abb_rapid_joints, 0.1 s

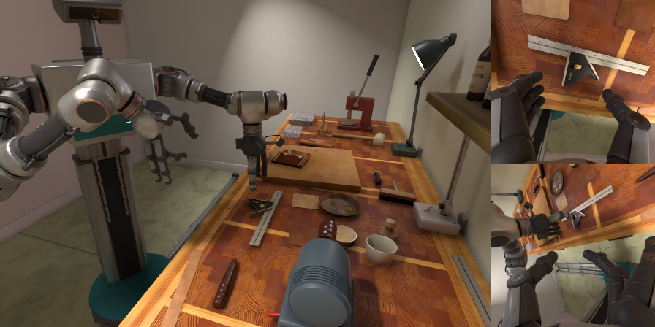R joints 70 18 -44 81 -95 85 -48, 602 25 264, 8 70 -71, 21 -71 -68, 40, tips 0 -34 145, 23 103 129, 0 24 147, -23 103 129. L joints 68 39 -55 84 -113 103 -15, 619 253 102, 11 0 -99, 62 -78 7, 93, tips 0 57 145, 23 -55 147, 0 -55 147, -23 -55 147. Torso joints 725. Base. Camera 1204 -310 512, -68 61 -40, 66 75 0
T_ROB_R: MoveAbsJ [69.8,17.7,-43.6,80.9,-94.6,85.3,-47.7], vmax, fine, tool0;
T_ROB_R: g_MoveTo 40.0;
T_ROB_R: Set_thumb [0.0,-34.1,145.5];
T_ROB_R: Set_index [23.0,102.8,128.8];
T_ROB_R: Set_middle [0.0,23.6,146.6];
T_ROB_R: Set_ring [-23.0,102.8,128.8];
T_ROB_L: MoveAbsJ [68.2,38.8,-55.2,84.4,-113.5,103.0,-15.0], vmax, fine, tool0;
T_ROB_L: g_MoveTo 93.4;
T_ROB_L: Set_thumb [0.0,56.6,144.8];
T_ROB_L: Set_index [23.0,-54.5,146.9];
T_ROB_L: Set_middle [0.0,-54.5,146.9];
T_ROB_L: Set_ring [-23.0,-54.5,146.9];
Set_torso [724.5];
Set_base [0.0,0.0,0.0];

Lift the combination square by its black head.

T_ROB_R: MoveAbsJ [69.5,11.1,-45.0,71.6,-93.2,83.6,-50.5], vmax, fine, tool0;
T_ROB_R: g_MoveTo 29.6;
T_ROB_R: Set_thumb [0.0,-30.1,144.5];
T_ROB_R: Set_index [23.0,101.8,129.8];
T_ROB_R: Set_middle [0.0,16.6,145.6];
T_ROB_R: Set_ring [-23.0,101.8,129.8];
T_ROB_L: MoveAbsJ [68.7,35.0,-56.5,76.1,-113.7,103.4,-12.1], vmax, fine, tool0;
T_ROB_L: g_MoveTo 94.1;
T_ROB_L: Set_thumb [0.0,56.9,144.6];
T_ROB_L: Set_index [23.0,-55.0,146.8];
T_ROB_L: Set_middle [0.0,-55.0,146.8];
T_ROB_L: Set_ring [-23.0,-55.0,146.8];
Set_base [0.1,-0.1,0.0];
